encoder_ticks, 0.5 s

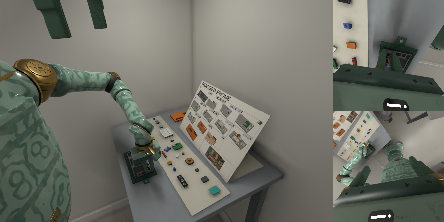R joints 148 -3 -94 63 -89 135 -159, 344 54 598, 0 0 -100, 0 -100 0, 110. L joints 49 64 -81 118 -148 84 -30, 327 294 28, 0 -1 -100, -90 -44 1, 15. Torso joints 378. Base. Camera 479 -217 603, -9 86 -50, 100 5 -8
3731,2014,973,2766,1033,3587,240,110,2606,2779,1124,3396,363,3006,1709,15,378,0,0,2048

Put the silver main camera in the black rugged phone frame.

3731,2014,973,2765,1033,3588,239,110,2605,2778,1123,3393,363,3004,1709,30,378,0,0,2048
